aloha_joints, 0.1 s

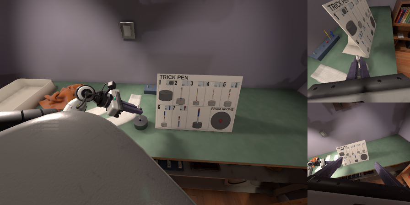R joints 98 59 -33 128 -74 89 59, 366 -139 504, 58 57 -58, 46 -82 -34, 128. L joints -30 24 51 129 -104 79 -38, 354 403 117, 69 -31 -65, -41 -91 0, 9. Torso joints 381. Head 46 43. Camera 127 60 555, 50 53 -68, 72 -69 0
[-0.530, 0.417, 0.882, 2.258, -1.822, 1.375, -0.667, 0.07, 1.708, 1.028, -0.580, 2.238, -1.291, 1.551, 1.028, 1.00, 0.381, 0.808, 0.753]

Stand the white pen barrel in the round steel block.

[-0.533, 0.407, 0.870, 2.246, -1.830, 1.364, -0.685, 0.00, 1.708, 1.029, -0.579, 2.238, -1.291, 1.550, 1.028, 1.00, 0.381, 0.807, 0.753]
